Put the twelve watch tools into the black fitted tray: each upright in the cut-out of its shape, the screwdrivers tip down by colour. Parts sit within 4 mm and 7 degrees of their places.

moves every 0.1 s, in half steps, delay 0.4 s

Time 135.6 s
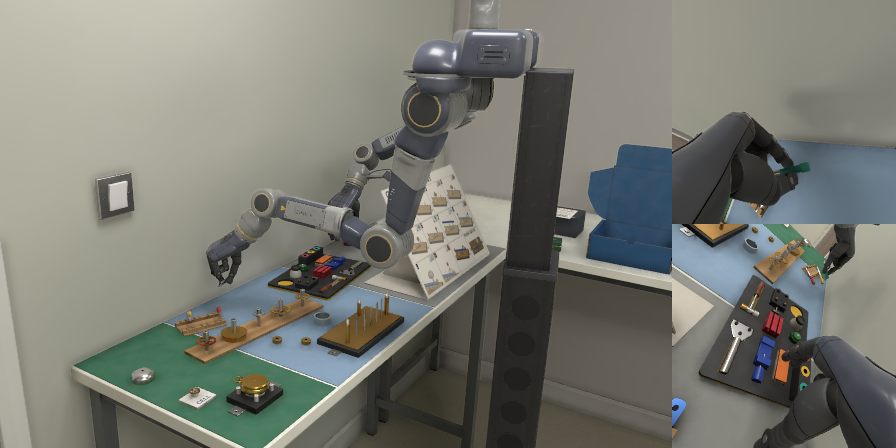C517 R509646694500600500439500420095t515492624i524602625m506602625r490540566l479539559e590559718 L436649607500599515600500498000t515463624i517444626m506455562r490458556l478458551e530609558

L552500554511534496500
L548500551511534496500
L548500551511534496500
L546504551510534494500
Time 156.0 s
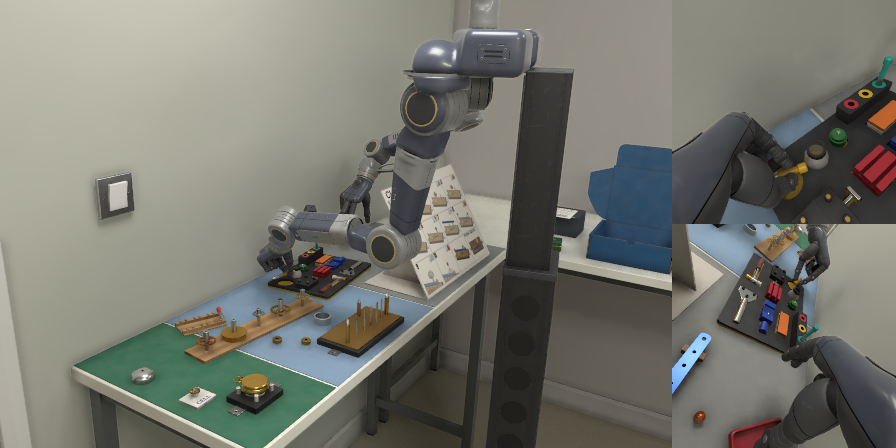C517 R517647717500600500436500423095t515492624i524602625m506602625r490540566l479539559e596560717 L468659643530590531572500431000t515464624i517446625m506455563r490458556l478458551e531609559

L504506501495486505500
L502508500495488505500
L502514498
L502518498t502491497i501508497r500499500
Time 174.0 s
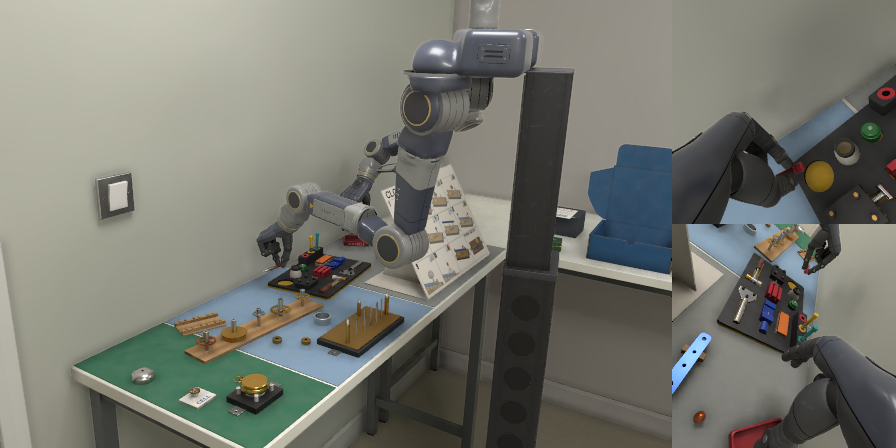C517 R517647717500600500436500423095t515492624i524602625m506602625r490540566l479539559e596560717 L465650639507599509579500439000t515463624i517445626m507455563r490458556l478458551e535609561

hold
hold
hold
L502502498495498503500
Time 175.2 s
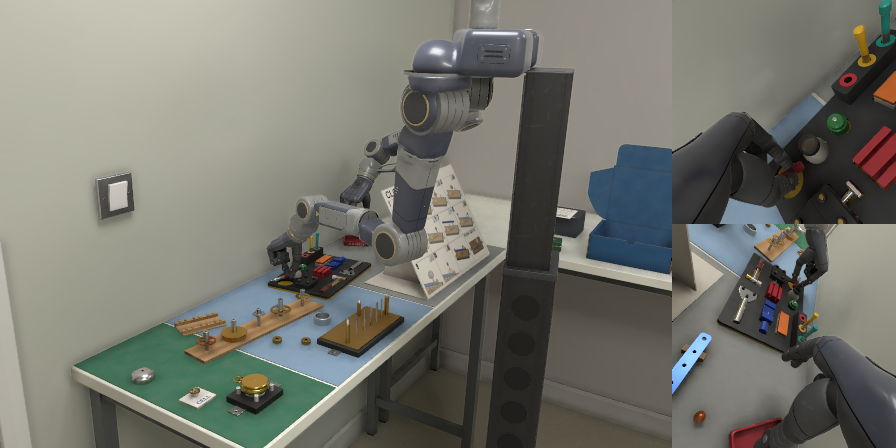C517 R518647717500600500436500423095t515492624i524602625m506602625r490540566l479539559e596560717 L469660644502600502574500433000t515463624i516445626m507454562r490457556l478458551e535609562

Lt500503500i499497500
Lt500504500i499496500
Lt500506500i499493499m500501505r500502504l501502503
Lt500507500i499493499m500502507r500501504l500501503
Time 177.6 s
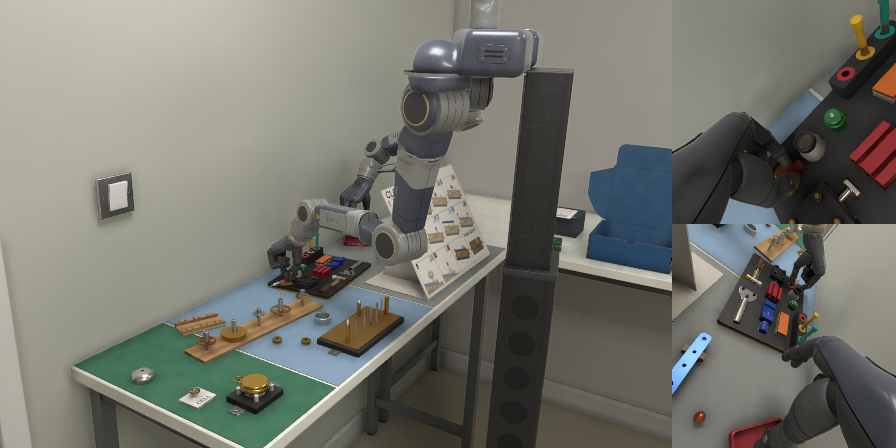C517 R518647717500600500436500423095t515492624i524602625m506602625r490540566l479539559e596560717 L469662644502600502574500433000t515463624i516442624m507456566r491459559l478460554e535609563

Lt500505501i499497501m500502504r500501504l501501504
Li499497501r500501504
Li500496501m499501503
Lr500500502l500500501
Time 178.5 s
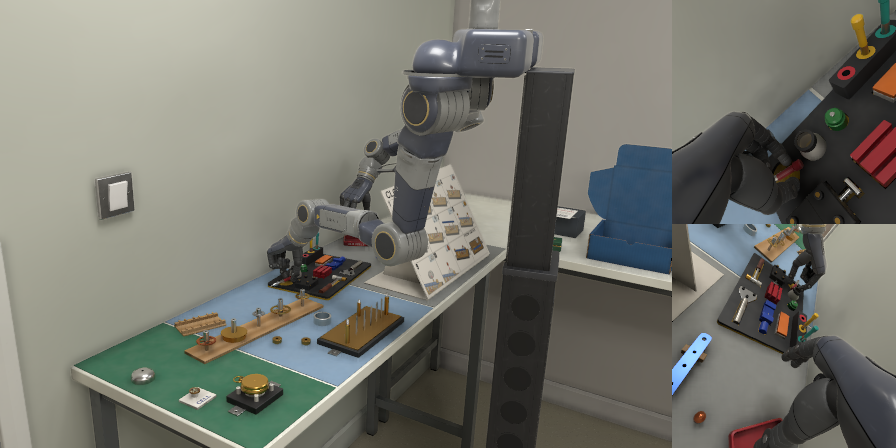C517 R518647717500600500436500423095t515492624i524602625m506602625r490540566l479539559e596560717 L469662644502600502574500433006t515469624i516439625m506458570r491460564l479460557e535609562

L499498496485500513500t500498500i500501500m500500503r499500502l500501502
L497500497480500518500t500502501i500500501l500500502
L498500498477502522500e502496521
L500502498477502522500l500500501
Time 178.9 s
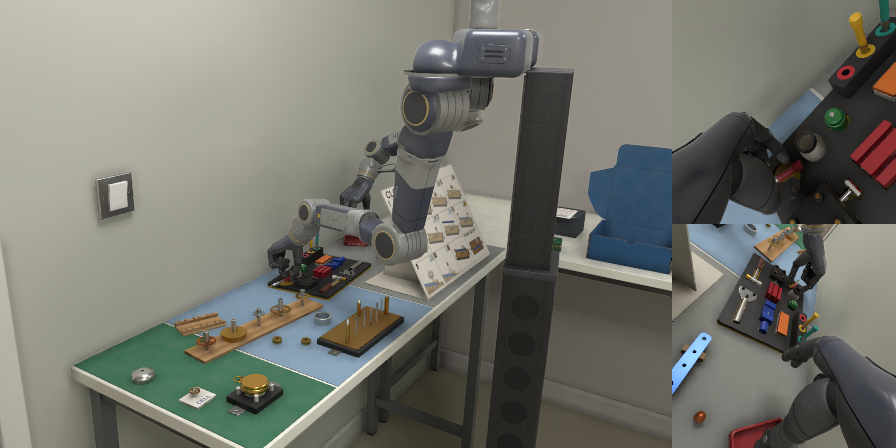C517 R518647717500600500436500423095t515492624i524602625m506602625r490540566l479539559e596560717 L469662644499600499574500433008t515469624i515435625m507457571r491460564l479460557e535609563

L500504498477500522500i500499500
L500504498475500521500t500498500i500503500
L502506498475500521500i500502500
L502508498475500521500
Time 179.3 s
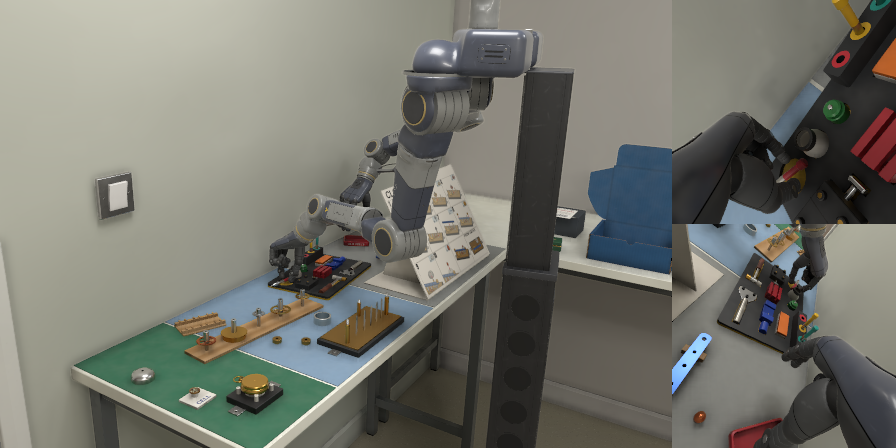C517 R518647717500600500436500423095t515492624i524602625m506602625r490540566l479539559e596560717 L468662643485598484574500432010t515471625i515435626m507457574r490460566l478460559e535608565

L504502501479502520500
L504502501484502517500i500499500
L504502501487500514500
L504502499490500508500
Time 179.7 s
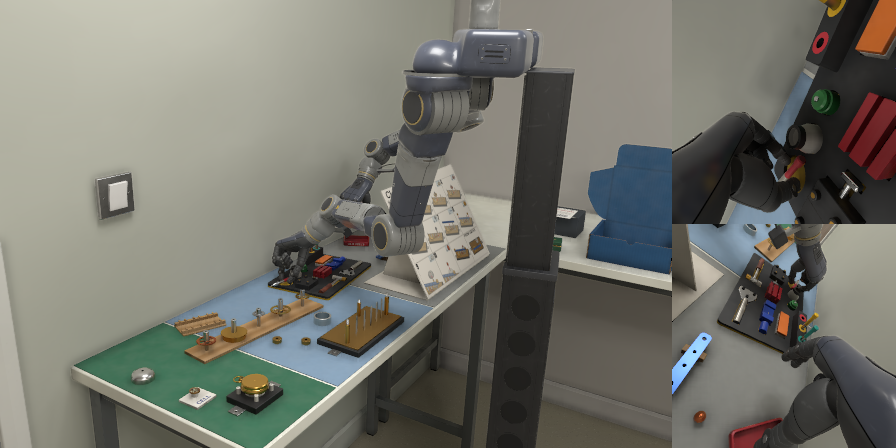C517 R518647717500600500436500423095t515492624i524602625m506602625r490540566l479539559e596560717 L467663643470589466574500433007t515469625i515438626m507457574r490460566l478461560e534607570

hold
hold
Lt500495500i500504500
Lt500494500i501505500
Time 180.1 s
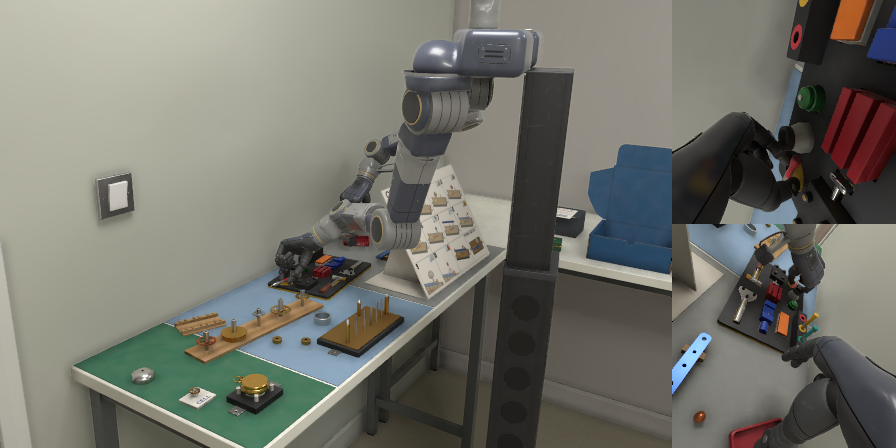C517 R518647717500600500436500423095t515492624i524602625m506602625r490540566l479539559e596560717 L468663643459580456573500432006t515469625i515438625m507457574r490460566l478461560e533605574

Lt500494500i501505500
Lt500495500i501505500
Lt500498499i500502499
Lt501494498i501506498m500500499r500500499l501500499
Lt501490496i501509496m500500497r500500497l501500497
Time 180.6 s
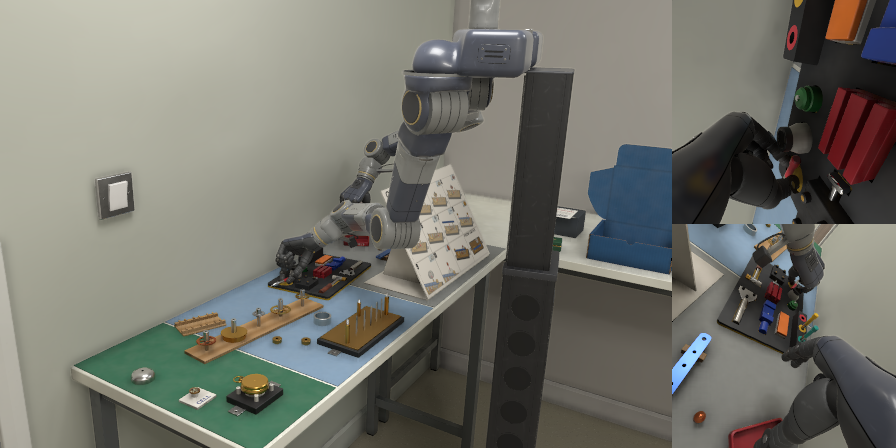C517 R517647717500600500436500423095t515492624i524602625m506602625r490540566l479539559e596560717 L468663643459580456573500432001t515465625i516442626m507457574r490460566l478461560e533605574

Lt501488496i502511496
Lm500500497r500500497l501500497
Li502511496m500500497r500500497
Lm500500497l501499498
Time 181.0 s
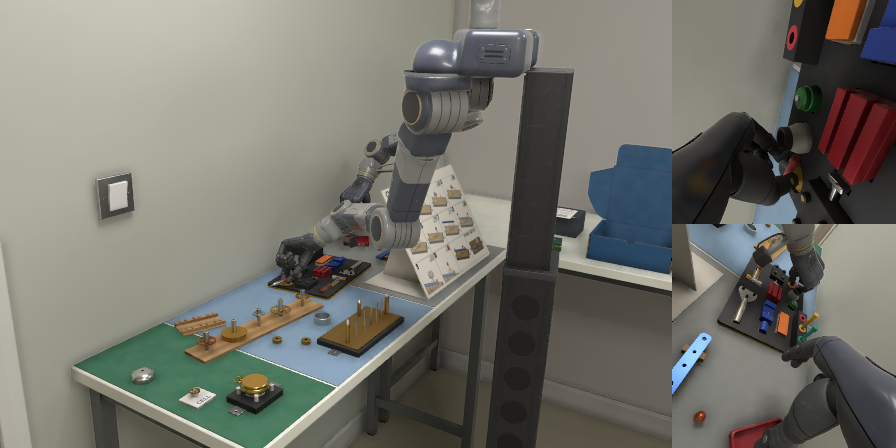C517 R518647717500600500436500423095t515492624i524602625m506602625r490540566l479539559e596560717 L468663643459580456573500432000t515463624i516444626m507457574r490460566l479461559e533605574

Lm500500497r500500497l500500498
hold
L500496498m500500497r500499497l500500498
L500480498
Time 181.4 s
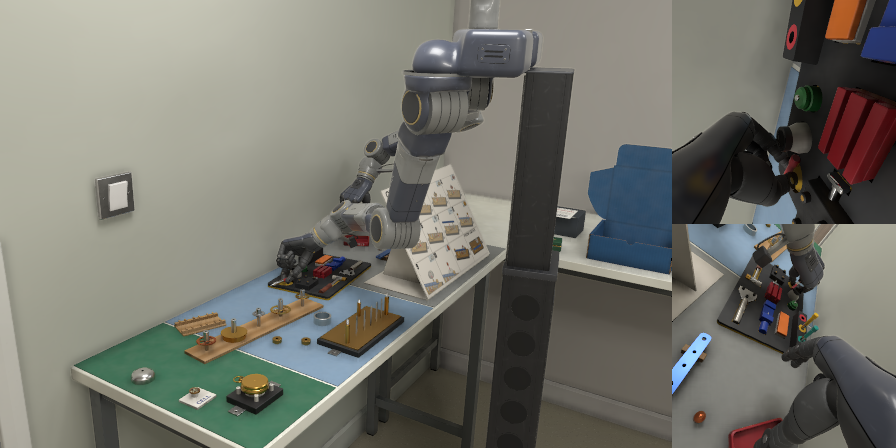C517 R518647717500600500436500423095t515492624i524602625m506602625r490540566l479539559e596560717 L468663643459580456573500432000t515463624i517444625m507457569r490460561l479460555e533605574

L502460498503500497500m500500497r500499498l500499498
L503440505510498490500
L504428511517496485500
L503438515523496480500m500499499r500499499l500499499
L502458517525496477500
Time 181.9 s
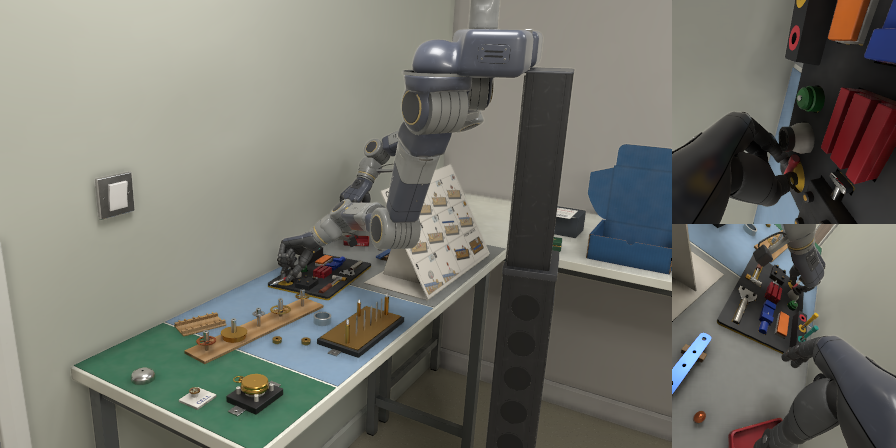C517 R517647717500600500436500423095t515492624i524602625m506602625r490540566l479539559e596560717 L468660643459580456573500432000t515463624i517444625m507456565r490459558l479460553e533606574

L502474517527496477500
L504482517529496478500m500499499r500498499
L504488517528496475500
L504490517528496475500
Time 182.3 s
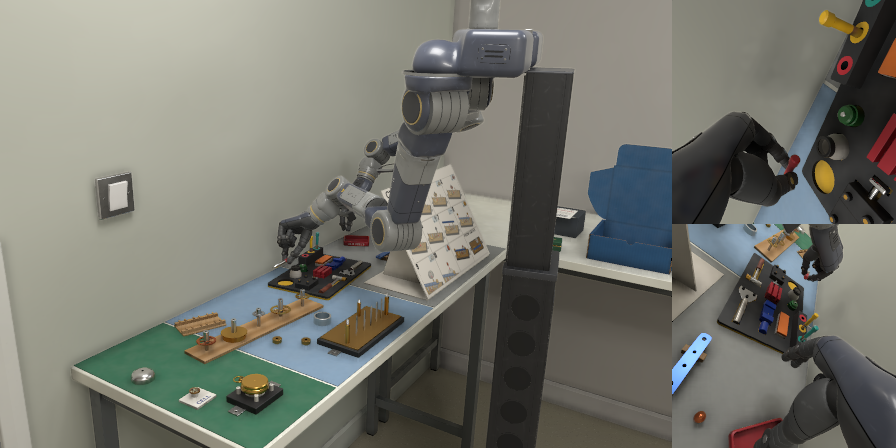C517 R518647717500600500436500423095t515492624i524602625m506602625r490540566l479539559e596560717 L469649646469588465575500433000t515463624i517444625m507456564r490459557l478459551e533606573

L504488517529496478500
L504490517529496478500
L506490522529496478500
L508490522529496478500
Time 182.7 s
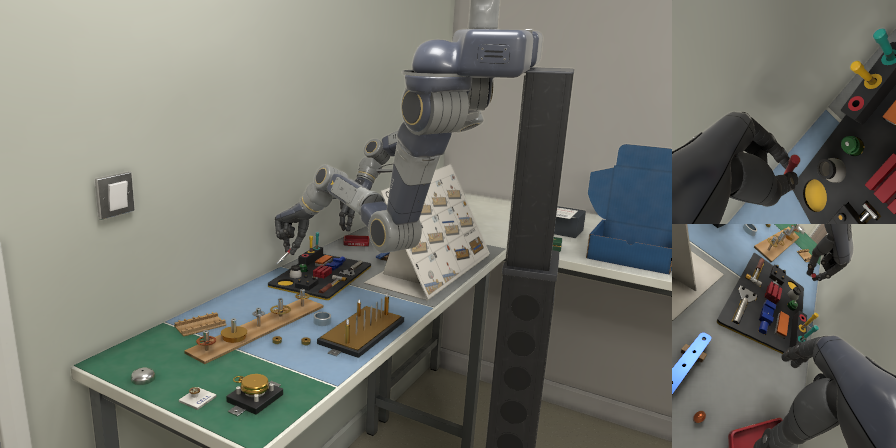C517 R517647717500600500436500423095t515492624i524602625m506602625r490540566l479539559e596560717 L470645651487598484577500436000t515463624i517444625m507455563r490457556l478459551e533606573

L509490523529496478500
L509490523529496478500
L509490523529498480500
L509490524529498480500
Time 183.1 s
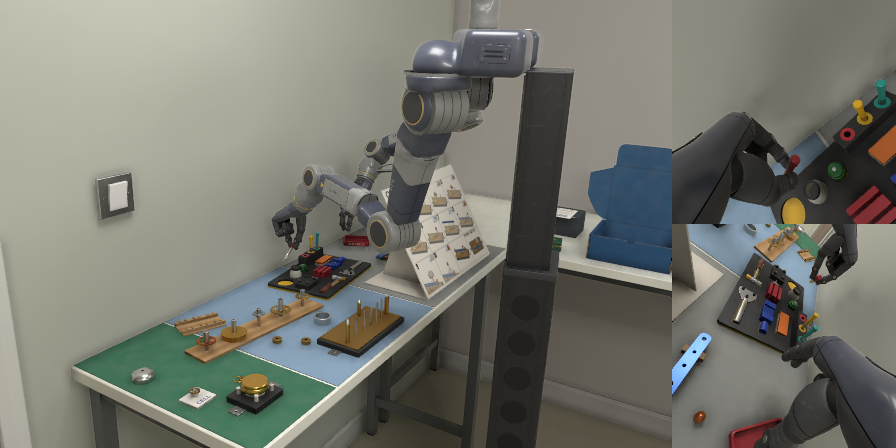C517 R518647717500600500436500423095t515492624i524602625m506602625r490540566l479539559e596560717 L472643658507599509579500438000t515463624i517444625m507455562r490457556l478459551e532606572

L509490524529496478500
L508492522529496478500
L509494523531496480500
L509498523531496480500
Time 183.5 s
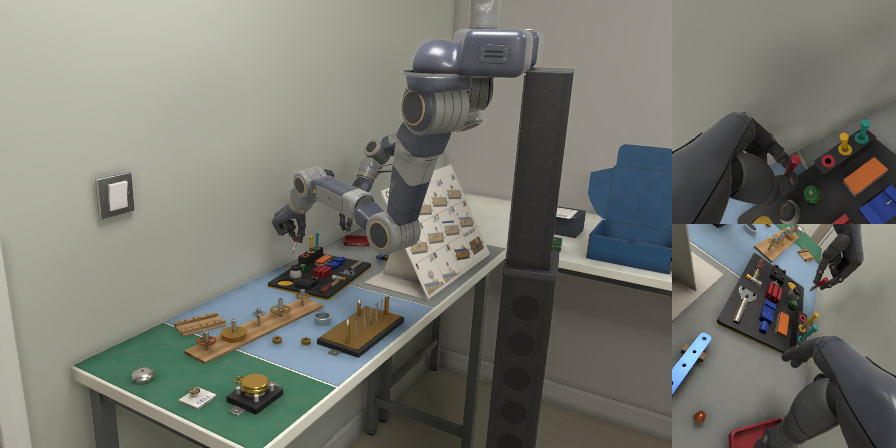C517 R518647717500600500436500423095t515492624i524602625m506602625r490540566l479539559e596560717 L474641664520594528580500440000t515463624i517444625m507455562r490457556l478459551e532606572

L510502521529496482500t502489496
L508508518524496483500
L508514512517498487500
L505516507511500494500
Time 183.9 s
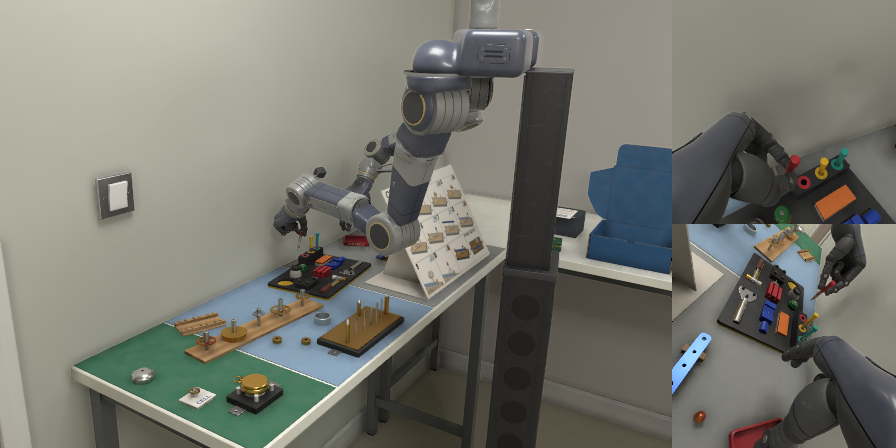C517 R517647717500600500436500423095t515492624i524602625m506602625r490540566l479539559e596560717 L476639670534581548582500442000t515463624i517444625m507455562r490457556l478459551e532606572

L502510502
hold
L503500497500498500500
L503500497
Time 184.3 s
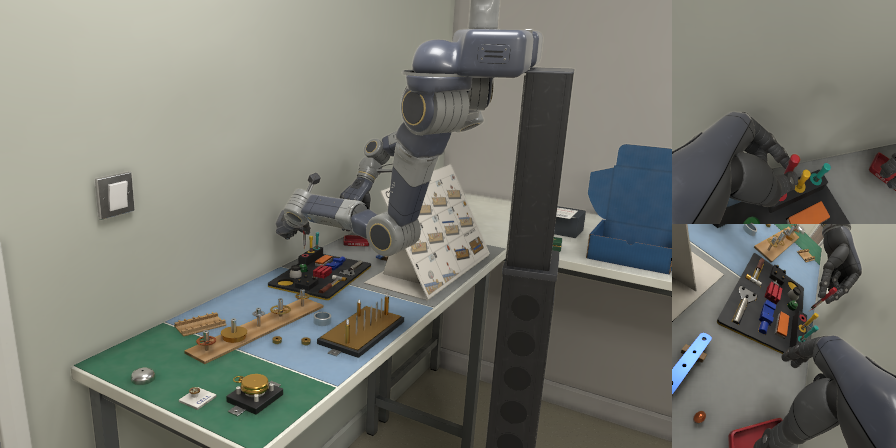C517 R518647717500600500436500423095t515492624i524602625m506602625r490540566l479539559e596560717 L478640675542566562583500444000t515462624i517444625m507455562r490457556l478459551e532606572

hold
hold
L502508498500502498500
L502520498501500494500
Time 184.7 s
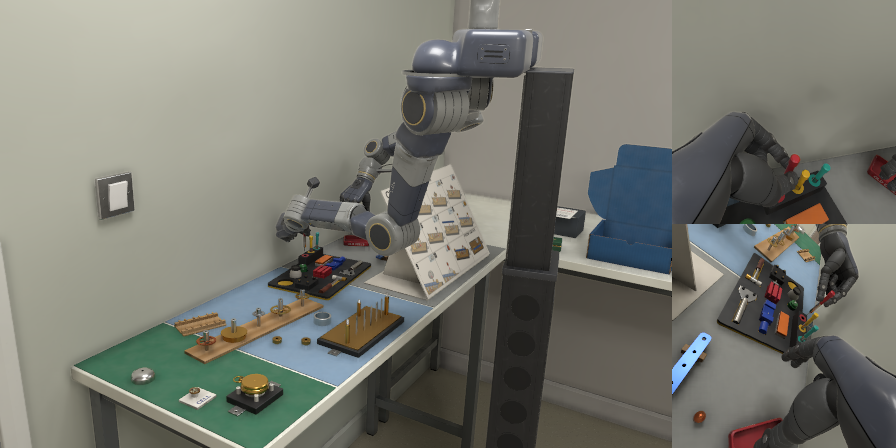C517 R517647717500600500436500423095t515492624i524602625m506602625r490540566l479539559e596560717 L478642676542564564583500445000t515462624i517444625m507455562r490457556l478459551e532606572

L503524497
L501524496
L501524496
L500522498
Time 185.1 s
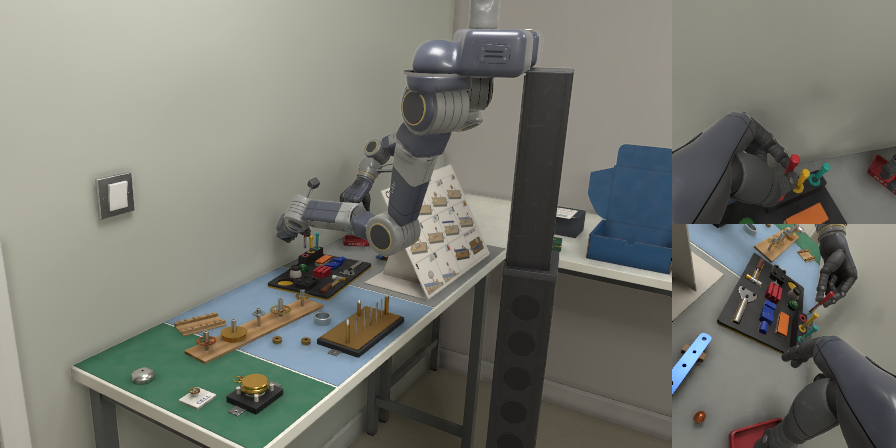C517 R518647717500600500436500423095t515492624i524602625m506602625r490540566l479539559e596560717 L478643676543564564583500444000t515462624i517444625m507455562r490457556l478459551e532606572

L500520498
L500518498t502492498i501508497
L501510496t500497499i500503499
L501502496t500501500i500499500
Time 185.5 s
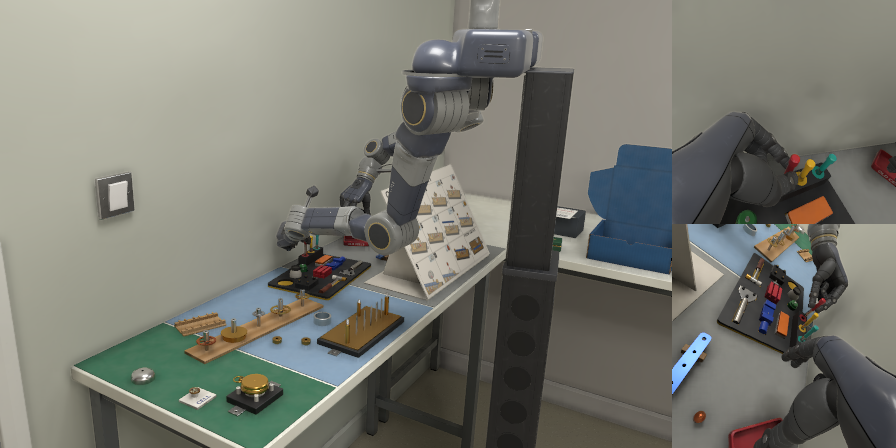C517 R518647717500600500436500423095t515492624i524602625m506602625r490540566l479539559e596560717 L478648676544563564583498445000t515462624i517444625m507455562r490457556l478459551e531606572

Lt500502500i500498500
Lt500503500i500497500
Lt500504500i500496500
Lt500505500i499495500m500501505r500502504l500500503
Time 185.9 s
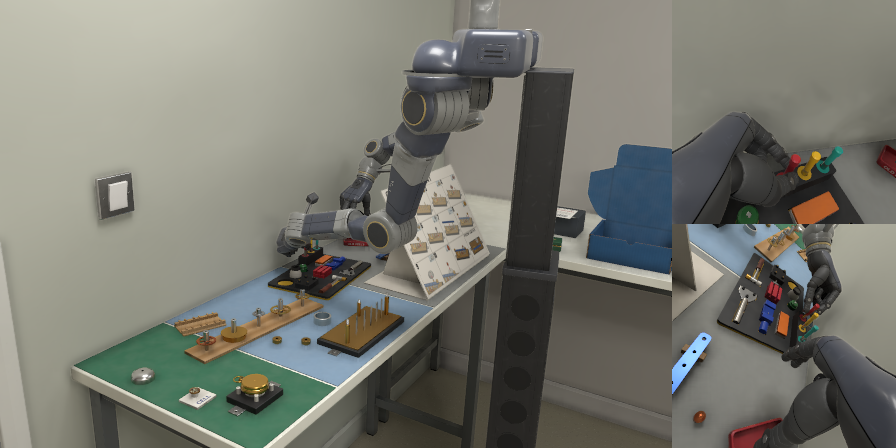C517 R517647717500600500436500423095t515492624i524602625m506602625r490540566l479539559e596560717 L478652676544563564583498445000t516463624i516444625m507455562r490457556l478459551e530605573

Li499496500m500501504l500501503
Li499497500m500501507r500502507l501502506
Lt500501500m499500504r500500504l501501503
Lm499499504r500500504l500500503
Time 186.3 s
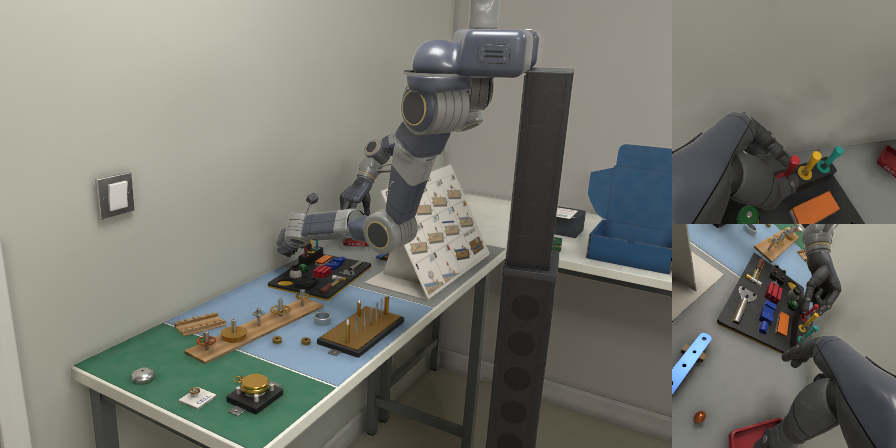C517 R518647717500600500436500423095t515492624i524602625m506602625r490540566l479539559e596560717 L478652676544563564583498445004t515466624i516440625m507455562r490457556l478459551e530605573

Lm500500502l500500502
Lm500500502r500500502
Lm500500502
Lm500500502r500501501l500500501
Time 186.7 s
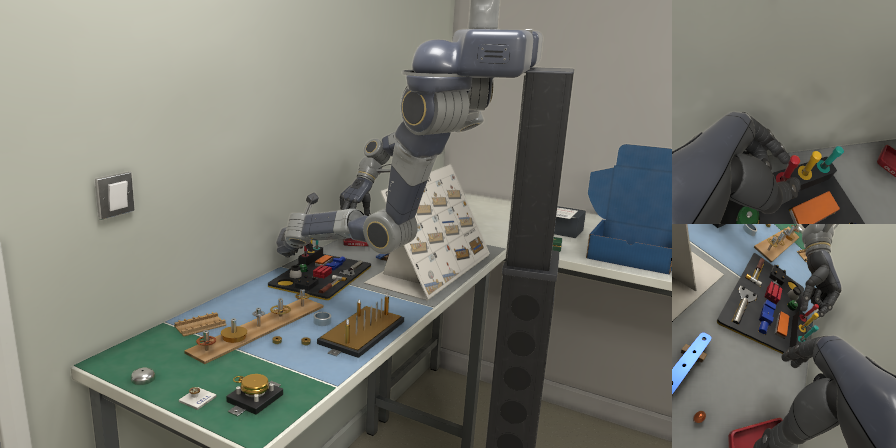C517 R518647717500600500436500423095t515492624i524602625m506602625r490540566l479539559e596560717 L478652676544563564583498445009t515470624i515436625m506456570r490459563l479460556e530605573

R501498494t500504500i500495500m500496500 L501496496
R495496474500498500500t500512500i500488500m500488500 L496486489m500500501
R488494452500496500500t500512500i500489500m500488500 L489472477m500500501
R482492424500492500500t500510500i500489500m500488500e487492505 L478456458498500502500l501501501
R476492405500490500500t500503500i500499500m500497500e478488508 L469446444495500503500
R472490394500490500500t500505500i500498500m500498500r500500499e472492506 L462444430495498505500
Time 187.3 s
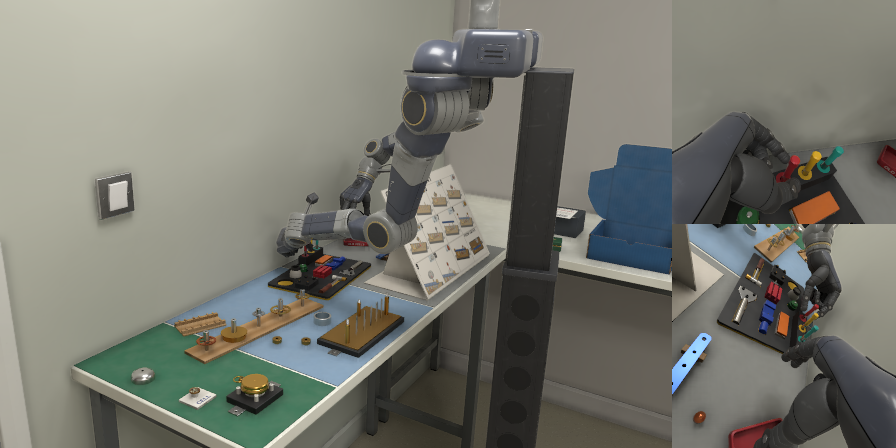C517 R517647717500600500436500423093t515493624i524600626m506601625r490540566l479539559e596560717 L478652676544563564583498445009t515470624i515435625m506456573r490460565l478460559e531605573

R472490394500490500500t500502500i500497500m500497500r500500501e464492507 L459448424493498505500
R472490394500488500500t500504500m500495500r500500501e454492506 L459456417490498506500
R472490394500484500500t500504500i500496500m500495500e444494504 L457462415488496508500
R472490392500480502500i500497500e433498500 L455468415486496509500
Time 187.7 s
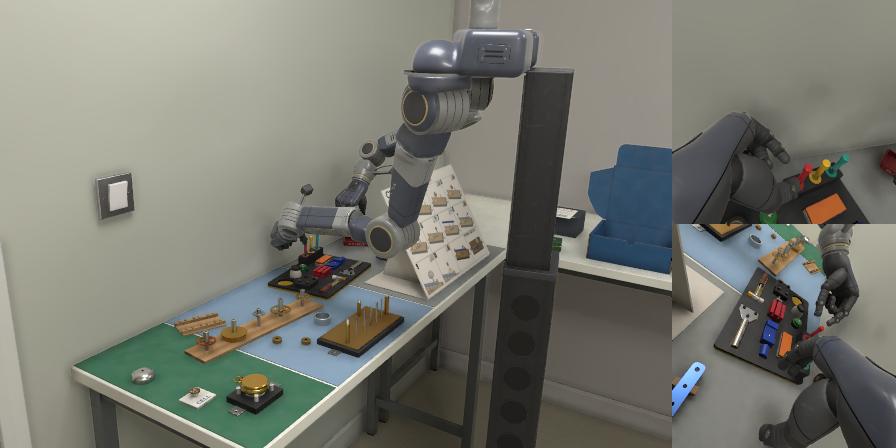C517 R513646702500600500440500420066t515506625i524587626m506587625r490540566l479539559e594559718 L473644668543565563584499445009t515470624i515435625m506456574r490460566l479461560e532607569

R472490392500478502500t500504500m500498500r500500499 L455472413486496509500
R472490392500474500500t500501500 L456478411486496509500
R472492392500470500500t500504500i500498500m500497500e406504480 L456480411486496509500
R474492392500468500500t500499500i500499500m500500499e402502473 L454482410486496509500
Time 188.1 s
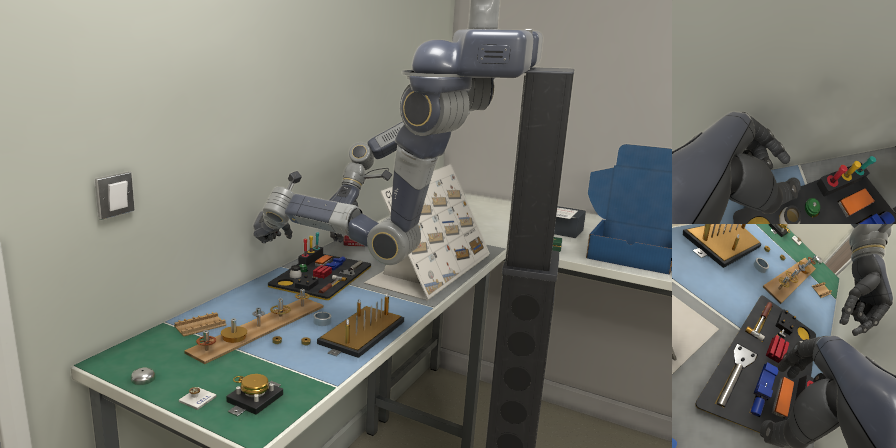C517 R507644679500600500449500414058t515510625i524584626m506583625r490540566l479539559e583557719 L463634650537571560585499448009t515470624i515435625m506456574r490460566l479461560e532608564

R474494392500468500500t500499500m500501500e406510463 L454484410486496509500
R479496391500472500500e411512456 L453484412486494507500
R485498390500478502500e416508451 L455484413486494507500
R489502391500484502500e424510447 L462490420486496507500
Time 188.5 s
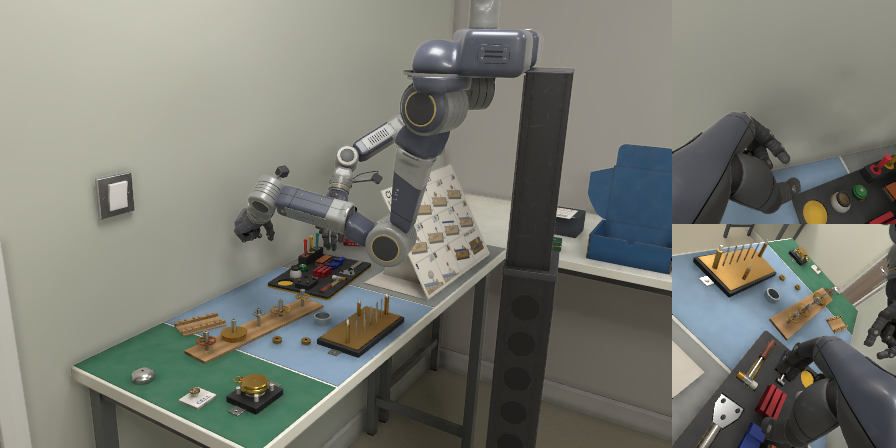C517 R500642655500600500467500406053t515513625i524581626m506581625r490540566l479539559e565557716 L453629631530580552587500451009t515470624i515435625m506456574r490460566l479461560e530608562

R493506390500488500500e427512439 L468490432488498508500
R495506389e430510434 L476494450491498504500
R497510391500498502500e437508431 L484496468493498503500
R500520394e444514427 L493498484
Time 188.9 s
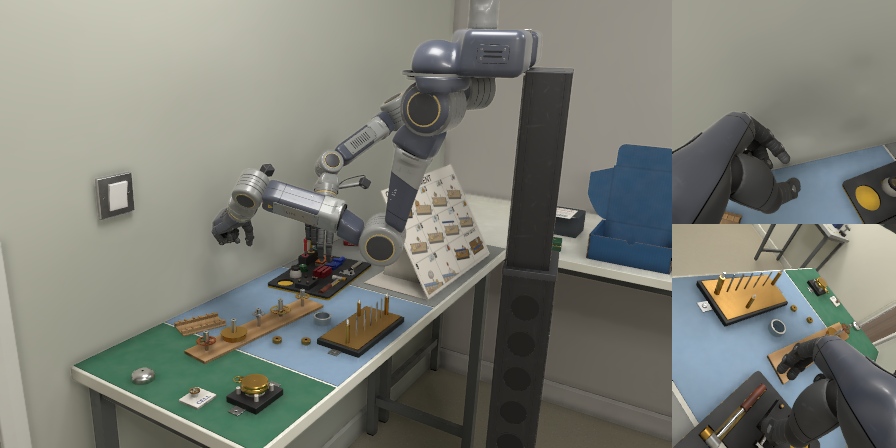C517 R495642628500600500489500401054t515513625i524581626m506582625r490540566l479539559e540559704 L441626609522587544589500455009t515470624i515435625m506456574r490460566l479461560e524607561

R501530400e453522422
R501546418e469532426
R503556439e485540437
R503550466e499540459
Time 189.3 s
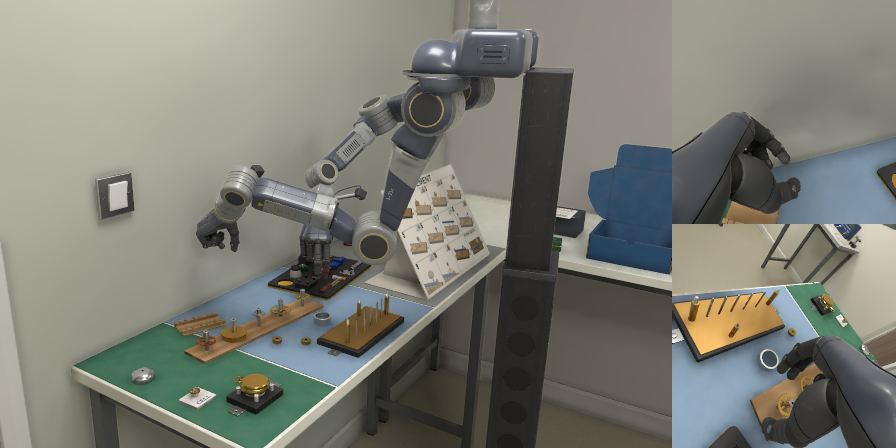C517 R493644604500600501493501400054t515513625i524581626m506582625r490540566l479539559e526561688 L435625599519591538590500456009t515470624i515435625m506456574r490460566l479461560e521606560

R503536488e507532479
R500518500e506518493
R502506500e502506498
hold
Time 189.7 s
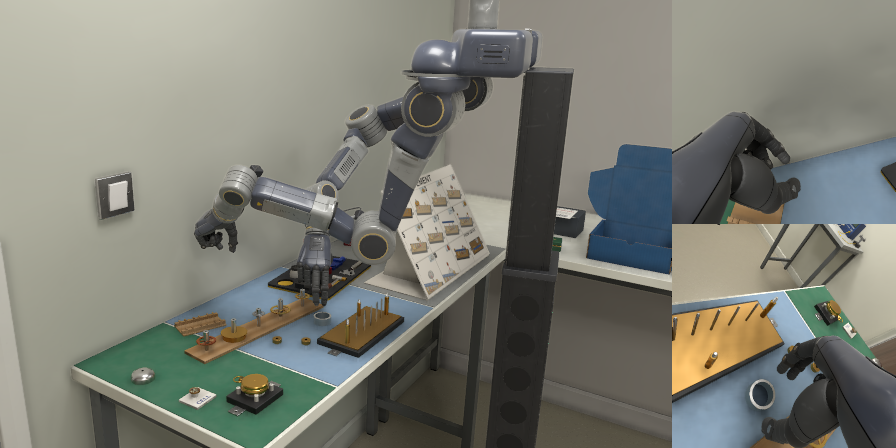C517 R493653588500600501493501400054t515513625i524581626m506582625r490540566l479539559e521566676 L435625599519591538590500456009t515470624i515435625m506456574r490460566l479461560e521606560

hold
L502498498
hold
R503498503
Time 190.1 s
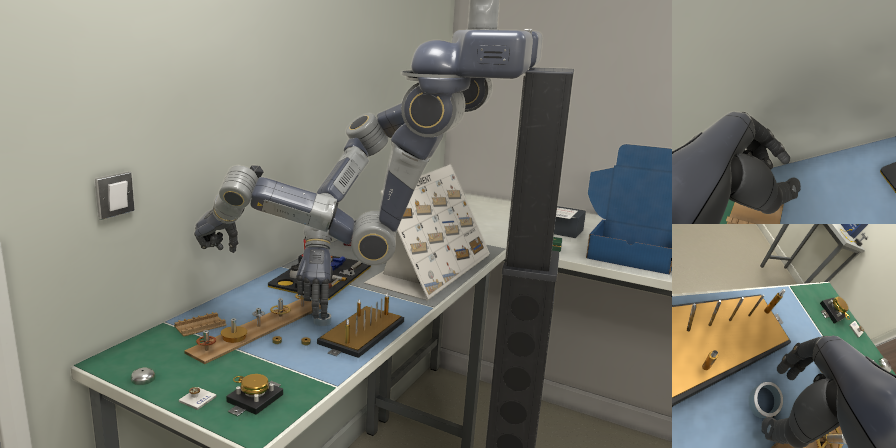C517 R493658587500600500493500400054t515513625i524581626m506582625r490540566l479539559e522570674 L435626599519591538590500456009t515470624i515435625m506456574r490460566l479461560e521606560

L503498503
R503498503
hold
hold
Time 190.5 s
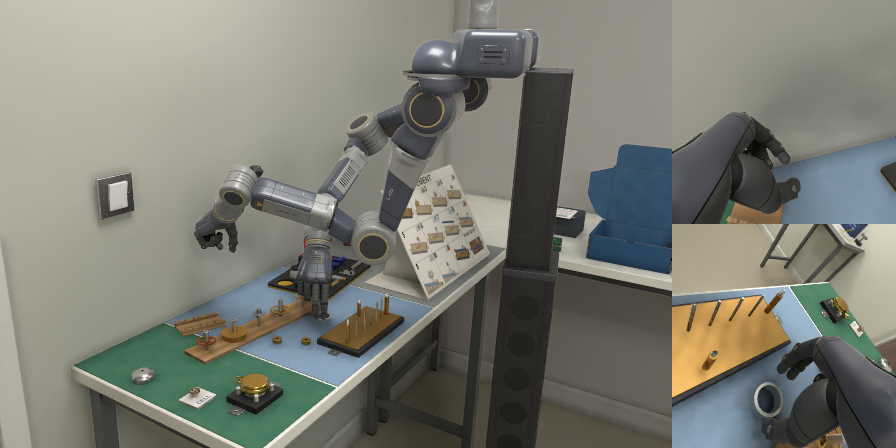C517 R493658587500600500493500400054t515513625i524581626m506582625r490540566l479539559e522570674 L435625599519591538590500456009t515470624i515435625m506456574r490460566l479461560e521606560

hold
R504510501
R506522499
R506524499
R504520501
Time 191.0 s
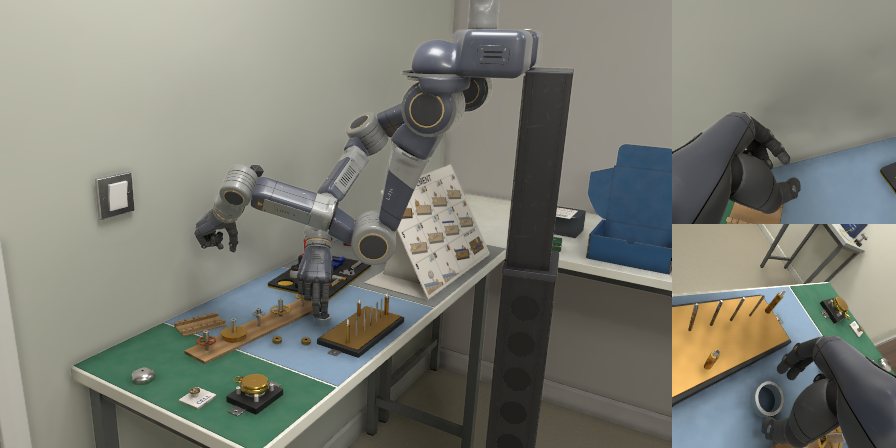C517 R493658587500600500493500400054t515513625i524581626m506582625r490540566l479539559e522570674 L436625599519591538590500456009t515470624i515435625m506456574r490460566l479461560e521606561

R504512501
hold
hold
Rt500504500i500496500m500496500
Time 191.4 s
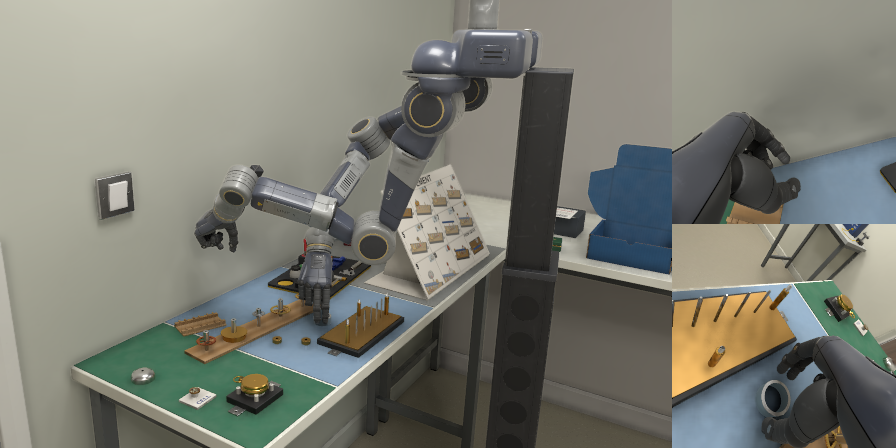C517 R493662587500600500493500400054t515513625i524581626m506582625r490540566l479539559e523573673 L436625599519591538590500456009t515470624i515435625m506456574r490460566l479461560e521606561

Rt500505500i500495500m500495500
Ri500495500m500495500
Rt500504500i500494500m500495500
Rt500504500i500494500m500495500
Rt500504500i500494500m500495500
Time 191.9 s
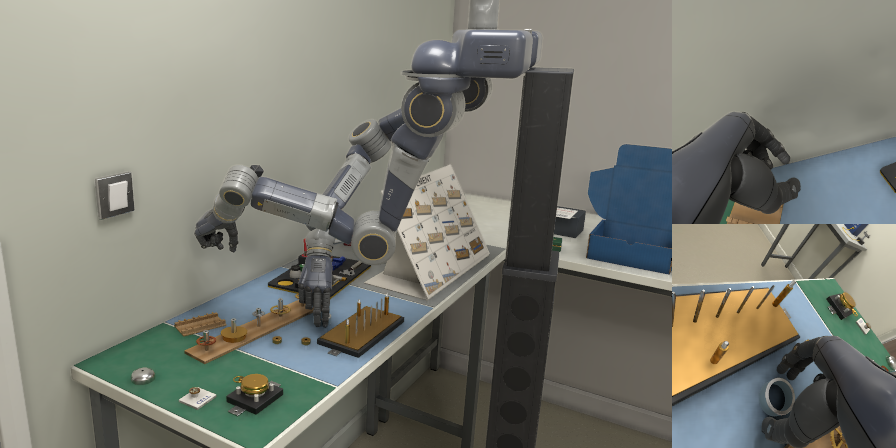C517 R494664587500600500493500400050t515514625i524579626m506579625r490540566l479539559e524574673 L436625599519591538590500456009t515470624i515435625m506456574r490460566l479461560e521606561

Rt500500499i500497500m500495500
Rt500503499m500499499
Rt501509499i500496499m500498499r500500499l500500499
Rt501515497i499494498m500496498r500500497l500500497
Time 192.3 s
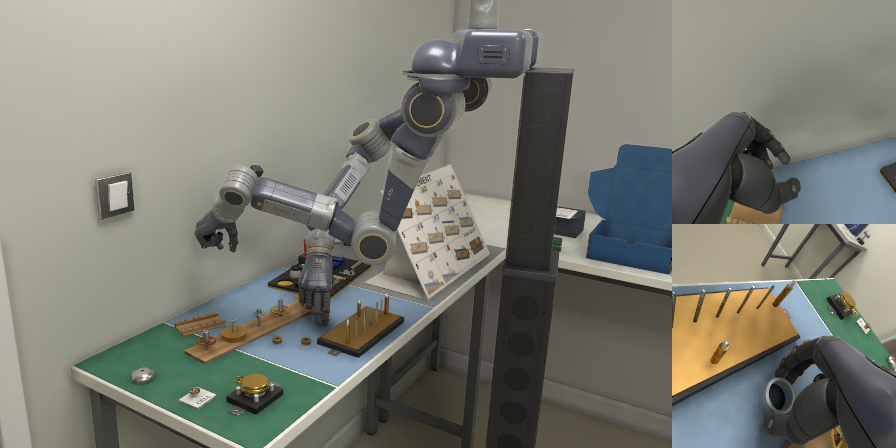C517 R494664587500600500493500400039t515519625i524572626m506574625r490540566l479539559e524574673 L436625599519591538590500456009t515470624i515435625m506456574r490460566l479461560e521606561

Rt501516497i499493498m500494498l501500497
Ri499492498m500493498r500500497
Ri499491498r500500497l501501497
hold
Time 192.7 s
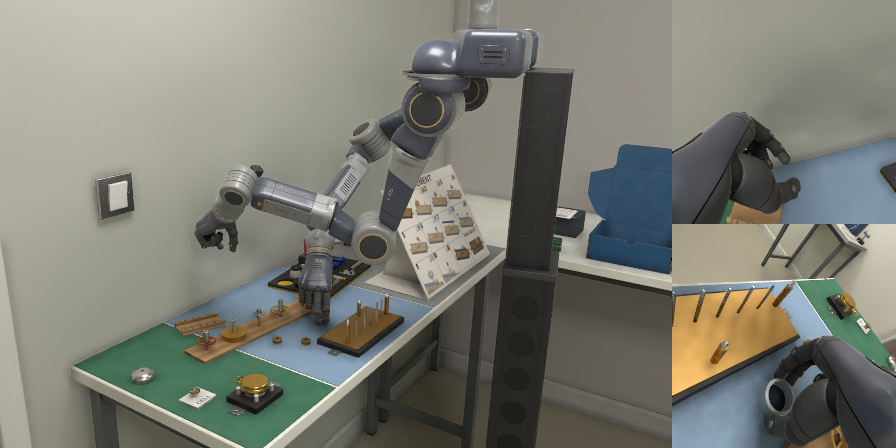C517 R494664587500600500493500400037t515519624i524571626m506572625r490540565l479539559e524574673 L436625599519591538590500456009t515470624i515435625m506456574r490460566l479461560e521606561

Rr500500497l500500498
R502496500r500501497l500500498
R502480500
R501458504500502500500e487466514
